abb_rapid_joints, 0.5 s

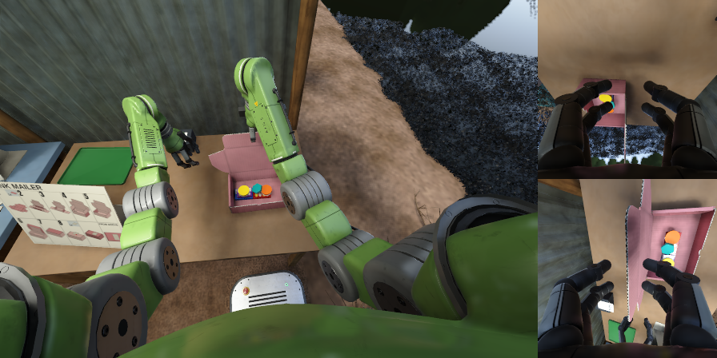R joints -19 18 58 51 118 142 -39, 621 -37 328, 29 -1 -96, -96 0 -29, 43, tips 18 -30 146, 18 30 147, -18 30 147, -18 -29 147. L joints 11 32 31 44 141 143 -62, 624 235 207, -2 -29 -96, 100 0 -2, 44, tips 18 30 147, 18 -30 146, -18 -30 147, -18 30 146. Torso joints 780. Base. Camera 103 -8 831, 52 -7 -85, -14 -99 0
T_ROB_R: MoveAbsJ [-19.1,18.2,57.5,50.5,118.2,142.3,-39.1], vmax, fine, tool0;
T_ROB_R: g_MoveTo 43.4;
T_ROB_R: Set_thumb [18.5,-29.7,146.5];
T_ROB_R: Set_index [18.4,29.7,146.7];
T_ROB_R: Set_middle [-18.4,29.5,146.5];
T_ROB_R: Set_ring [-18.4,-29.5,146.8];
T_ROB_L: MoveAbsJ [11.4,31.8,30.7,44.1,141.4,143.0,-62.0], vmax, fine, tool0;
T_ROB_L: g_MoveTo 43.7;
T_ROB_L: Set_thumb [18.1,30.1,146.7];
T_ROB_L: Set_index [18.4,-29.7,146.5];
T_ROB_L: Set_middle [-18.4,-30.1,146.5];
T_ROB_L: Set_ring [-18.4,30.1,146.2];
Set_torso [779.6];
Set_base [0.0,0.0,0.0];

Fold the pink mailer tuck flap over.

T_ROB_R: MoveAbsJ [-19.2,18.0,57.6,50.8,118.1,142.3,-39.1], vmax, fine, tool0;
T_ROB_R: g_MoveTo 43.5;
T_ROB_R: Set_thumb [18.9,-29.9,146.7];
T_ROB_R: Set_index [18.4,30.3,146.2];
T_ROB_R: Set_middle [-18.4,29.8,146.6];
T_ROB_R: Set_ring [-18.4,-30.3,146.0];
T_ROB_L: MoveAbsJ [11.4,31.6,30.8,44.3,141.2,143.2,-62.2], vmax, fine, tool0;
T_ROB_L: g_MoveTo 43.5;
T_ROB_L: Set_thumb [18.0,30.1,146.6];
T_ROB_L: Set_index [18.4,-29.7,146.4];
T_ROB_L: Set_middle [-18.4,-30.5,146.5];
T_ROB_L: Set_ring [-18.4,30.2,146.1];
Set_torso [760.9];
Set_base [0.1,0.2,0.0];
